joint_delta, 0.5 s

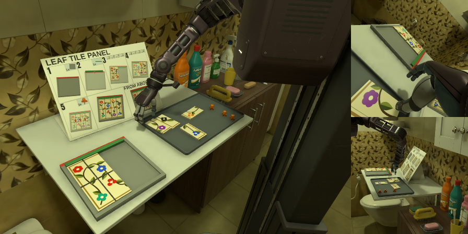R joints 37 69 -85 96 98 -16 -50, 363 -263 61, 0 0 -100, 59 81 0, 56, tips 13 5 104, 20 73 106, 5 74 105, -8 34 55, -18 32 50. Torso joints 927. Base. Camera 229 502 577, 3 -83 -55, -100 -7 5

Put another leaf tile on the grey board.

R368505597455695497239501t500500500i500500500m500500500r500500499l500500500
